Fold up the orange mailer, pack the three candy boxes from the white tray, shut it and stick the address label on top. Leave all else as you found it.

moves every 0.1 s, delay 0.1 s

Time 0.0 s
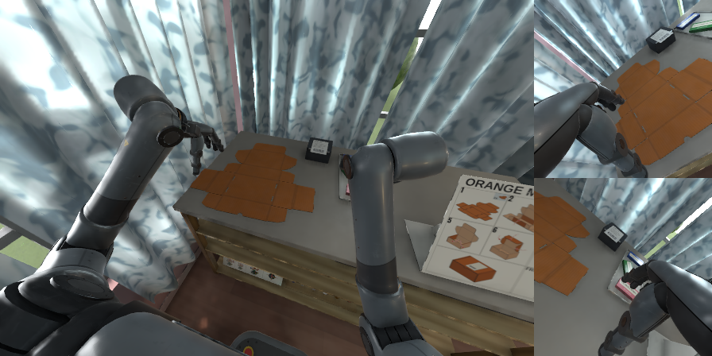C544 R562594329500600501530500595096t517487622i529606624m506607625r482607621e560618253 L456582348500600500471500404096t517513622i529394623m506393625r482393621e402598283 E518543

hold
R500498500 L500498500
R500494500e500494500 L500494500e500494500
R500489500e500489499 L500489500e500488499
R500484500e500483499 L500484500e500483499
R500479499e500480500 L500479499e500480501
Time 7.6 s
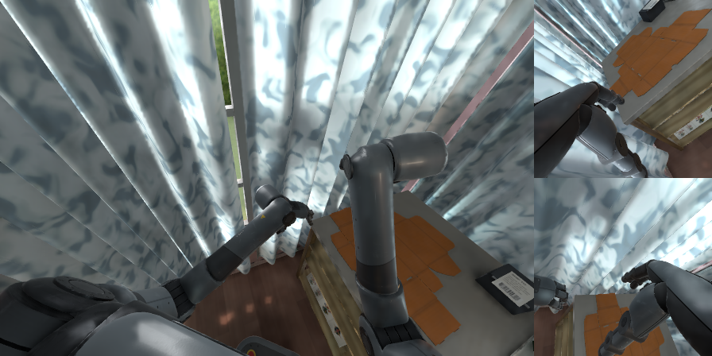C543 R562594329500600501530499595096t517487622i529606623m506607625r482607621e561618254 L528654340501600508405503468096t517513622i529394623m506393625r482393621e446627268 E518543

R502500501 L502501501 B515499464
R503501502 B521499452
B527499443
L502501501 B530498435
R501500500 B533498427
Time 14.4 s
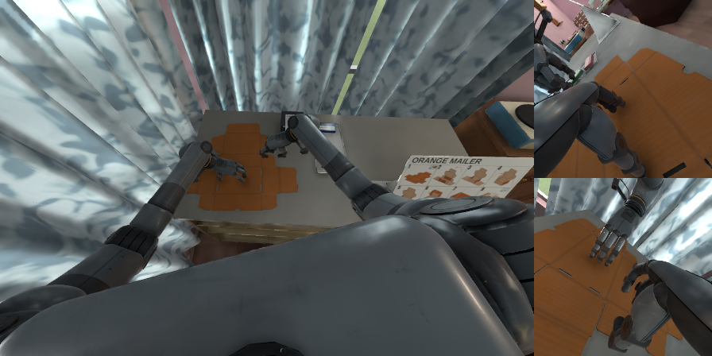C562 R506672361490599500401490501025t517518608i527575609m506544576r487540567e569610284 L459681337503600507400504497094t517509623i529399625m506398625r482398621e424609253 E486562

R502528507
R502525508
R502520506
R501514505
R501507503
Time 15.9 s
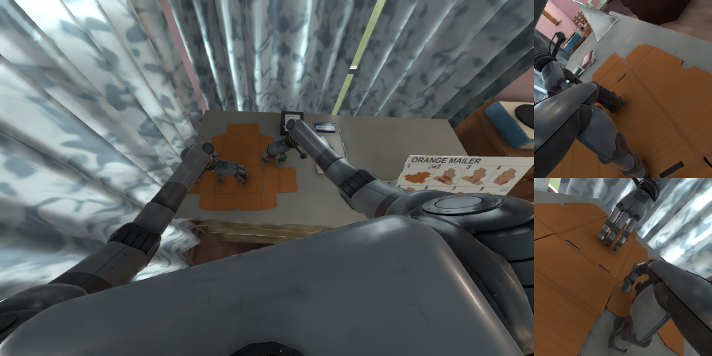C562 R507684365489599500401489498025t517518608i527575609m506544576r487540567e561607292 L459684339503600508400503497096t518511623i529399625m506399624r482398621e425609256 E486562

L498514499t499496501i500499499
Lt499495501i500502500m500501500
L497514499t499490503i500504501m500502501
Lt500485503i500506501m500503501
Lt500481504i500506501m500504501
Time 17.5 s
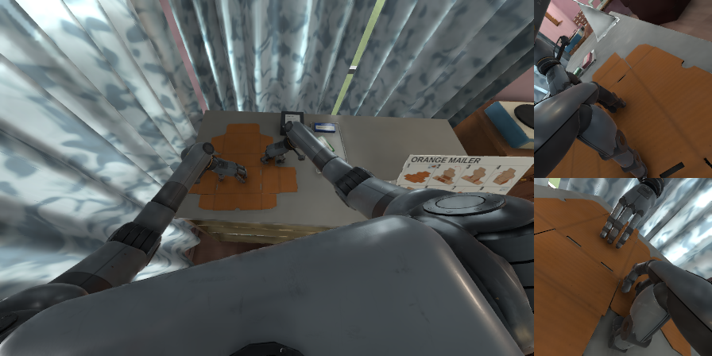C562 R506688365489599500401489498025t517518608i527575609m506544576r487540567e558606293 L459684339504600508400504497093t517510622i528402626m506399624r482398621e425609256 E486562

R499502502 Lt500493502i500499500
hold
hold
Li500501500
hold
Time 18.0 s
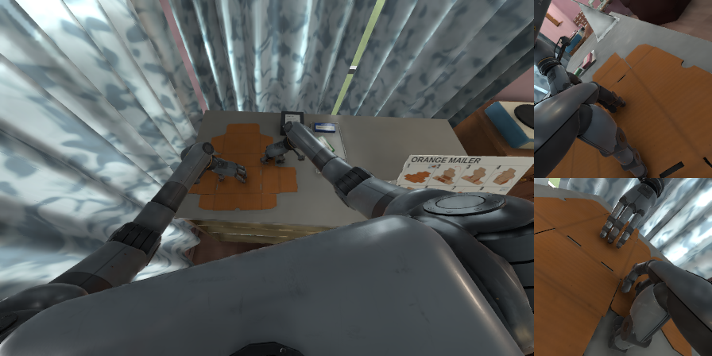C562 R506688365490599500401490498025t517518608i527575609m506544576r487540567e558606293 L459684339504600508400504497094t517510622i528400625m506399624r482398621e425609256 E486562

hold
Lt500494502
R496502504499499500500 Lt500495502i500501500
R492503505 Lm500501501
R491503505 Lt500496502
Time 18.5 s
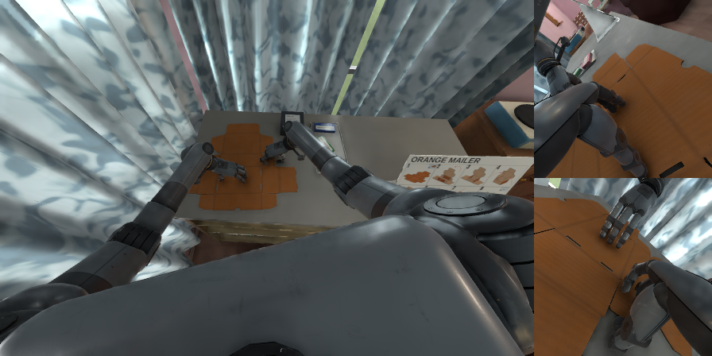C562 R505688366489599500401489497025t517518608i527575609m506544576r487540567e558606294 L459684339504600508400504497095t517510622i528400625m506399624r482398621e425609256 E486562

R493502503
Lt500496501i500500501
hold
R497503503 Lm500500501
Rt499502499 Lt499497501
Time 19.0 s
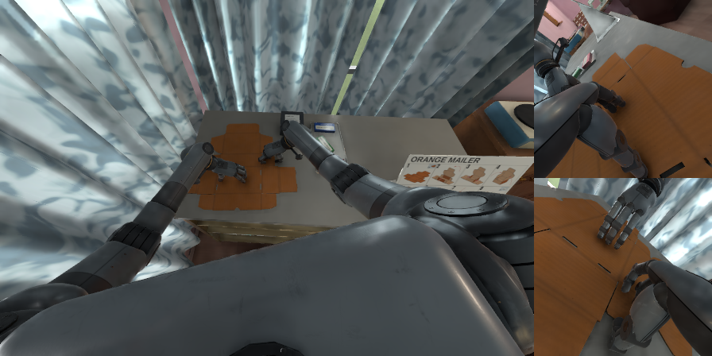C562 R503688366490599500401490497026t518517608i527575609m506544576r487540567e556605295 L459684339504600508400504497095t517511622i528400625m506399624r482398621e425609256 E486562

R497501502
R497499502
R496497503
R496494503t499503499
R495492503 Lt500492502i500501500
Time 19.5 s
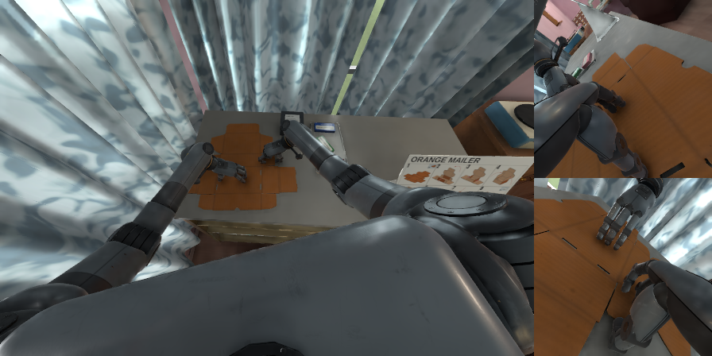C562 R503686366490599500401490497026t517517608i527575609m506544576r487540567e557606294 L459684339503600508400504497096t517512622i528400625m506399624r482398621e424609256 E486562

R495491503 Lt500490503i500503501m500501501
R495494503 Lt500492502i500502500
Lt500493502i500501500
Rt499504498 Lt500489503i500503501
Lt500483504i500507502m500504501
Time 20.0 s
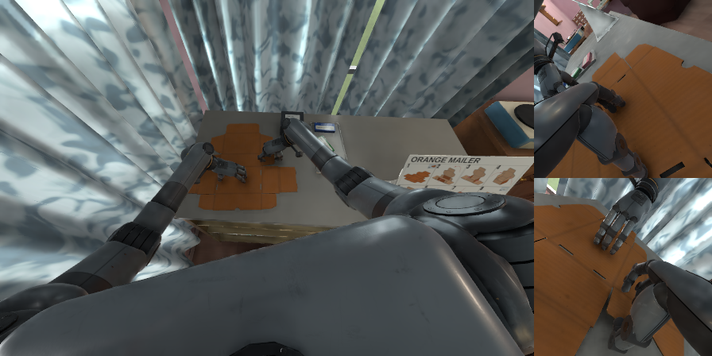C562 R502683366490599500401490497026t517517608i527575609m506544576r487540567e558606293 L459684339503600508400503497096t517511622i528400625m506399624r482398621e425609256 E486562

Lt500479504i499509502m500505501
R494496503 Lt500484504i500507502m500504501
R491491503 Lt500487503i500505501m500503501
R487487502t500503499 Lt500490503i500503501m500502501
R484485502 Lt500491502
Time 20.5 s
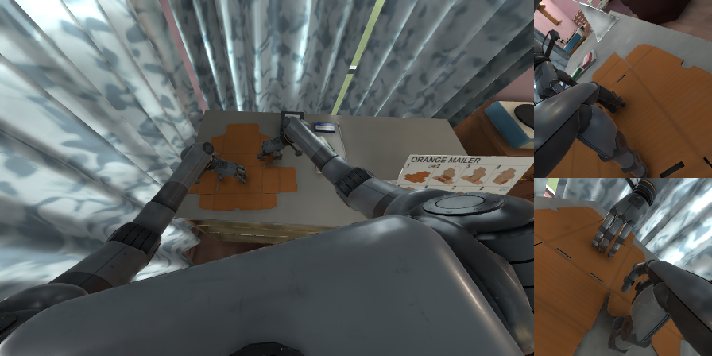C562 R501679366490599500401490497025t517518607i527575609m506544576r487540567e559607293 L459684339503600508400503497094t517510623i528400626m506399624r482398621e424609256 E486562

R480486502 Lt500492502i500502500
R477489502t500503500 Lt500493502m500501501
R475493502 Li500501500
R473496502
R472502502t500501501 Lt500493502
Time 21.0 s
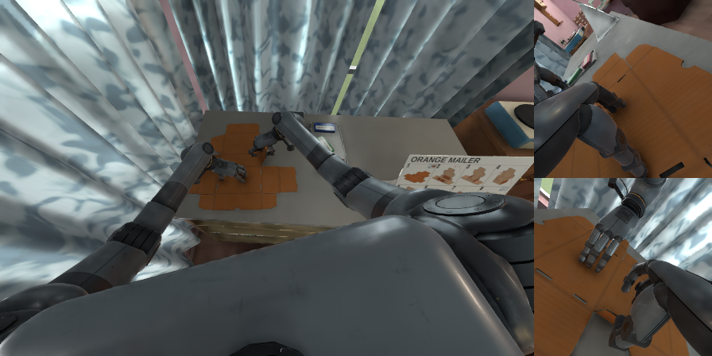C562 R490672366489599500401489497023t517520606i527575609m506544576r487540567e556607294 L459684339504600509400504497093t517510622i528402626m506399624r482398621e425609256 E486562

R473506502499500500500t500500502
R476510501t499498502
R479511502
R482515502500500504500t500498501
R484518502500500507500
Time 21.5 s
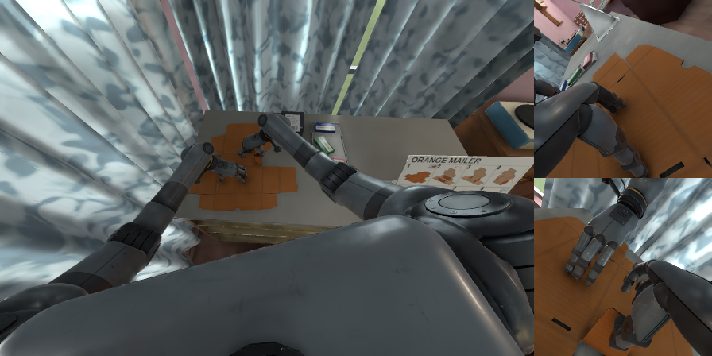C562 R478676365487599499401487497024t517519608i527575609m506544576r487540567e547604296 L459684339504600508400504497093t517510622i528402626m506399624r482398621e425609256 E486562

R486520502499500505500
R487520503
R490518503500500501500t500499500
R493515503
R496510502
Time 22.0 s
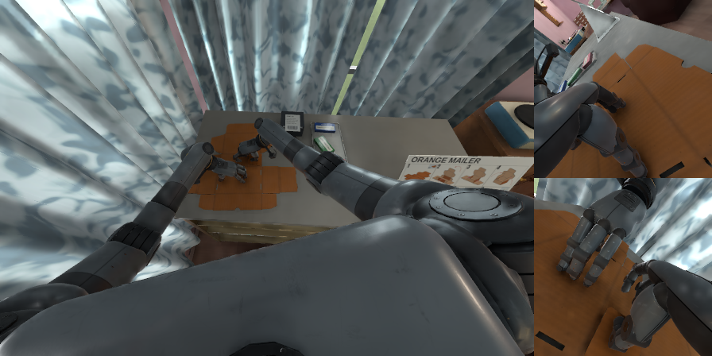C562 R473684365482598499402482497025t517517608i527575609m506544576r487540567e536597301 L459684339504600508400504497093t517510622i528402626m506399624r482398621e425609256 E486562

R499504502
R502498502
R505492503 Lt500494503
R511486503
R517482502
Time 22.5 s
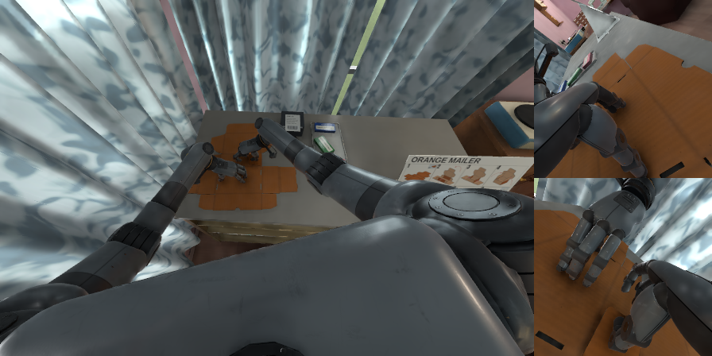C562 R475681365483598499402482497025t517517608i527575609m506544576r487540567e542602298 L460684339504600508400504497094t517511623i528402626m506399624r482398621e425609256 E486562

R521483502
R524487502499500499500
R525493500499500496500
R524498495500500494500 Lt500491502
R521502480500500495500 Li500501500
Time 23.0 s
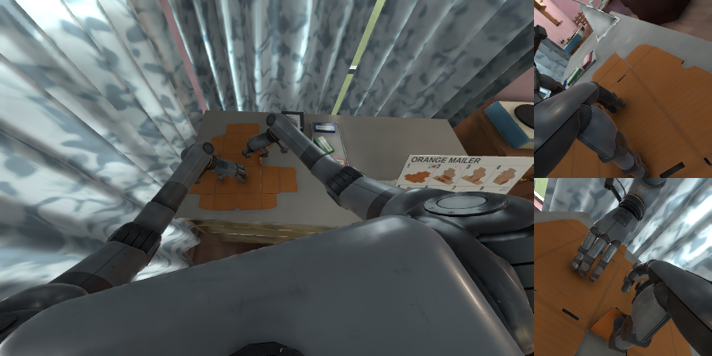C562 R488674364487599500401487497025t517517608i527575609m506544576r487540567e555607292 L459684339503600508400504497094t517511622i528402626m506399624r482398621e425609256 E486562

R519505465 Lt500489503m500502501
R517509455499500499500 Lt500486504i500503501
R515511452 Lt500489503i500501500
R516513452 Lt500485504i500504501m500503501
R518514453 Lt500484504i500505501
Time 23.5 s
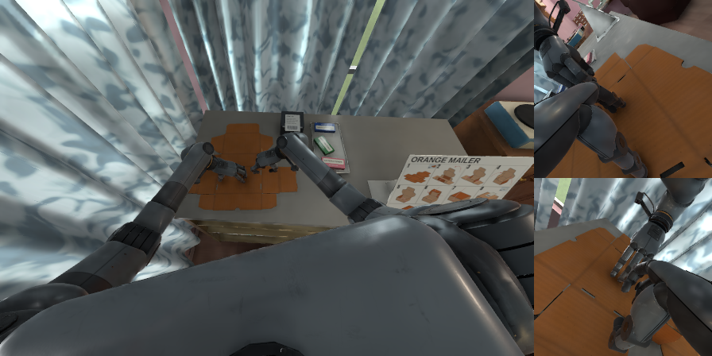C562 R497677343489599500401489497025t517517608i527575609m506544576r487540567e568615275 L459684339503600508400504497094t517511623i528401626m506399624r482398621e425609256 E486562

R520515455 Lt500487503i500503500
R519516457 Lt500489503m500502501
R513517467 Lt500491502i500501500
R506517479
R501514490 Lt500492503
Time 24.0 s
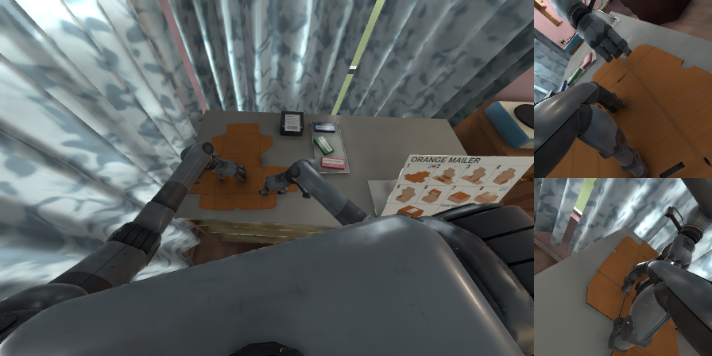C562 R506685320489599500401489497025t517517608i527575609m506544576r487540567e580617252 L459684339504600508400504497093t517510622i528402626m506399624r482398621e425609256 E486562

R499512497 Lt500493503i500500499m500501501
R499507501
R499503502 Lt500493502
hold
Lt500492502
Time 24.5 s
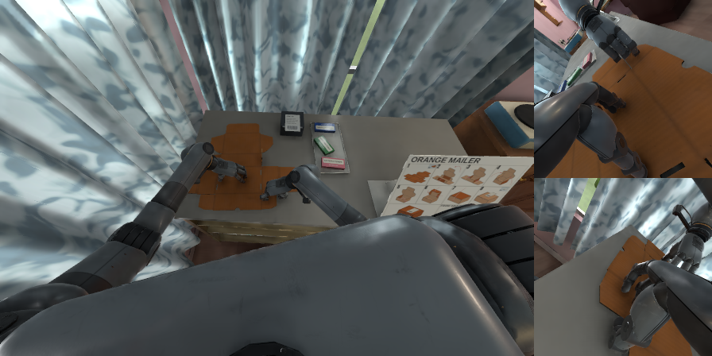C562 R506688318489599500401489497025t517517608i527575609m506544576r487540567e580617251 L459684339503600508400504497094t517511622i528402626m506399624r482398621e425609256 E486562

Lt500487503i500502500m500502500
Lt500485504i500503501
R499502503 Lt500488503i500501500
R499503505 Lt500491503m500501501
Rt500501499 Lt500488503i500503500m500502501
hold
Lt500490503i500501500
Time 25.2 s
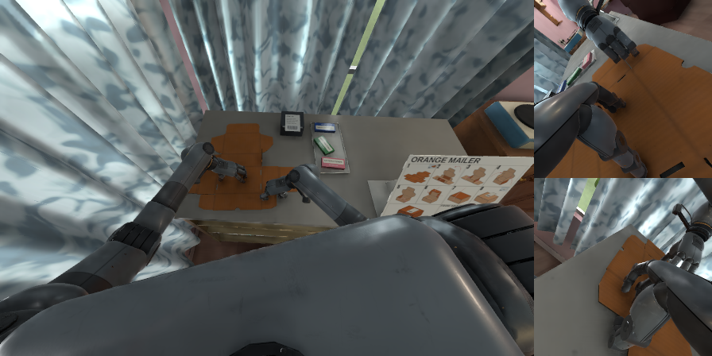C562 R506688319489599499401489497025t517518607i527575609m506544576r487540567e579617251 L459684339503600508400504497093t517510623i528402626m506399624r482398621e425609256 E486562

Lt500491502m500501501
R498502503 Lt500493502i500499500
R495502503
R493501503 Lt500494502
R493501503t500499501
hold
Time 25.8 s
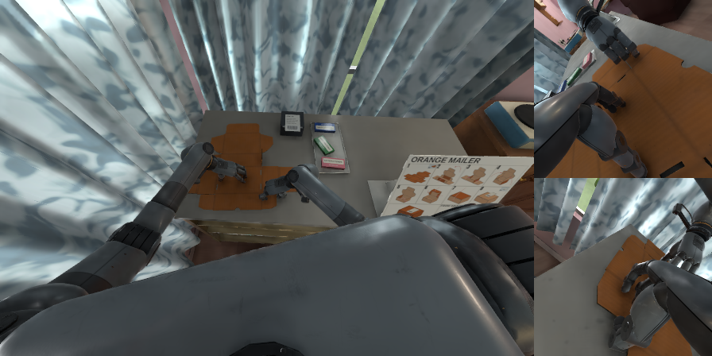C562 R505688319490599499401490497025t517518607i527575609m506544576r487540567e578618252 L459684339503600508400504497094t517510623i528400626m506399624r482398621e425609256 E486562

hold
R497502502t500501500 Lt500489503i500503501m500502501
Lt500486503i500505501m500503501
hold
R497501502 Lt500488503i500504501
R497499502
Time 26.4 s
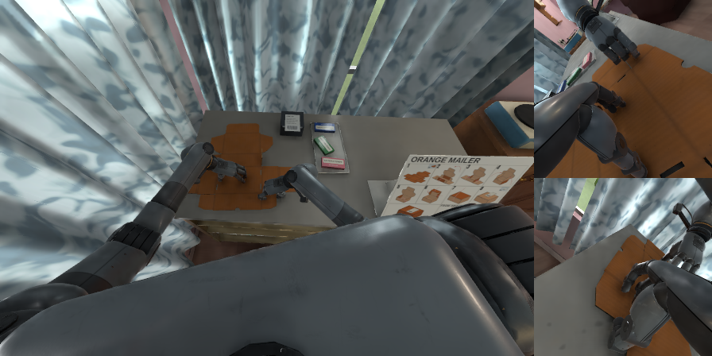C562 R504688319490599500401490497026t517517608i527575609m506544576r487540567e578618252 L459684339503600508400503497094t517510623i528400625m506399624r482398621e425609256 E486562

R497496502t499502499 Lt500485503i500506501
R497494503 Lt500487503i500505501
R496492503 Lt500489503i500503501m500502501
R495491503500499500500t500503499 Lt500490503
R496494503
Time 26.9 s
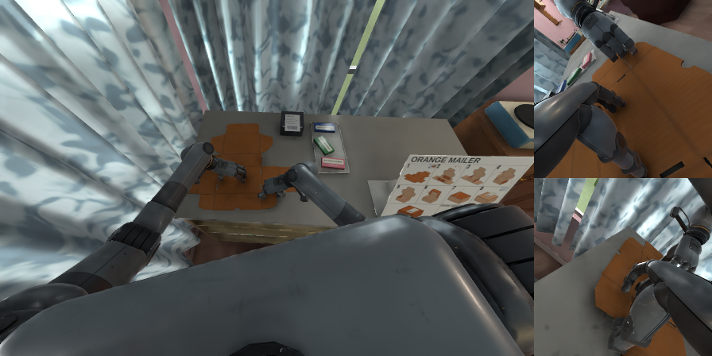C562 R504684319490599500401490497026t517517608i527575609m506544576r487540567e579617252 L459684339503600508400503497094t517510623i528400626m506399624r482398621e425609256 E486562

R496498503 Lt500491502i500502500
Lt500492502
Rt499503498
R497500502t499504498 Lt500488503i500503501
R495495501 Lt500481504i500506501m500504501
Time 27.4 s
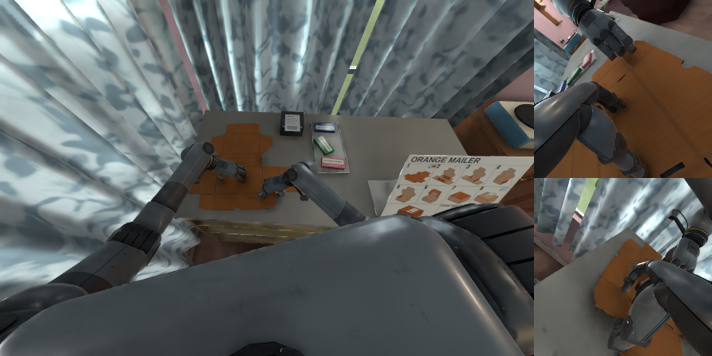C562 R504683319490599500401490497026t517517608i527575609m506544576r487540567e579617252 L459684339503600508400504497094t517511623i528402626m506399624r482398621e424609256 E486562

R491489500 Lt500478504i500507501m500505501
R487485501 Lt500481504i500507501m500504501
R484484501t501503499 Lt500485503i500505501m500503500
R481486501 Lt500489503i500504501
R478489501 Lt500491502i500503500m500502500
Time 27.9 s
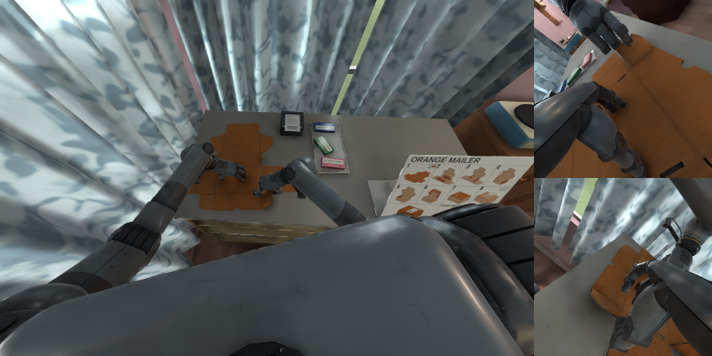C562 R499675318490599500401490497024t516519606i527575609m506544576r487540567e578618252 L459684339503600508400503497093t516509623i528400625m506399624r482398621e424609256 E486562

R475492501 Lt500493502i500502501m500501501
R473495501t502501501 Lt500494502i500501501
R473500501499501500500 Lt500495501
R474505501t502500502 Li500501500
R476509502t501499502
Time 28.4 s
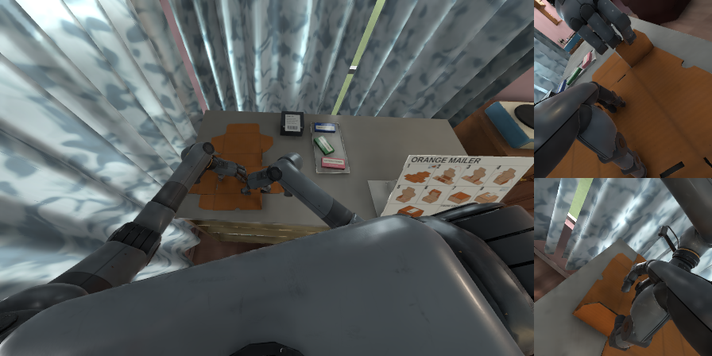C562 R486672318490599499401490497023t518519607i527575609m506544576r487540567e572619255 L459684339503600508400503497094t516510623i528400625m506399624r482398621e425609256 E486562

R479511503500500501500e484503503 Lt500491503i500503501m500501501
R482514502499500504500t500499501 Lt500492502i500502500
R484517502499500507500 Lt500494502i500501500m500500501
R487519502500500506500 Lt500491502i500503500m500502500
R488519502 Lt500492502i500501500
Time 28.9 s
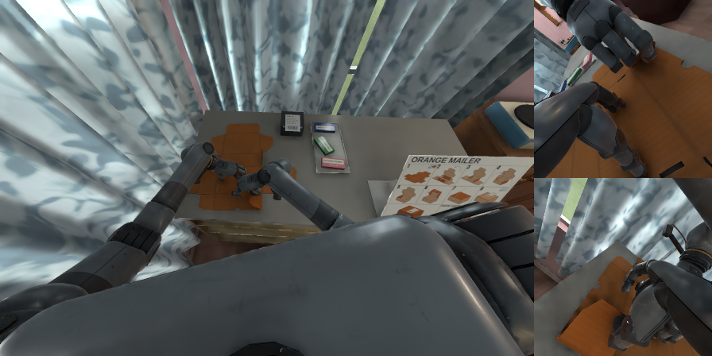C562 R477679317483598499402483497024t518518608i527575609m506544576r487540567e565621257 L459684339503600508400504497093t516510623i528402626m506399624r482398621e425609256 E486562

R491517502t499499500 Lt500493502m500501501
R493515502 Lt500494502i500499500m500500501
R496510502t499499499 Lt500495502
hold
R502497503
